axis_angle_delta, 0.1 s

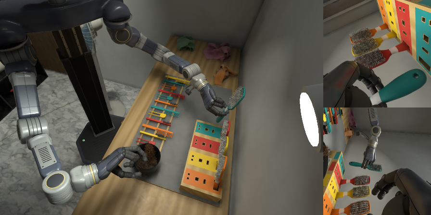R 660 19 252, 53 70 -47, -62 70 36, 34, tips 15 22 124, 23 71 125, 6 71 125, -10 41 66, -21 39 60. L 603 474 208, 72 63 -29, -66 75 -1, 19, tips 15 -29 124, 24 -63 125, 7 -63 125, -10 -42 57, -22 -41 51. Base. Camera 884 -60 850, -52 35 -78, 51 86 4

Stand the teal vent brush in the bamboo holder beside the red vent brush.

right position: 0.0 0.0 0.0; gripper: 3.4; thumb: 0.0 0.0 0.0; middle: 0.0 0.0 0.0; ring: 0.0 0.0 -0.1; little: 0.0 0.0 0.0
left position: 3.3 -0.9 -0.8; rotation: 0.66 -0.75 -0.03 9.8; gripper: 0.4; thumb: 0.3 -3.0 -1.2; index: -0.2 1.3 -0.5; middle: -0.1 1.3 -0.6; ring: 0.0 0.0 0.0; little: 0.0 0.0 0.0
base: 0.0 0.0 0.0
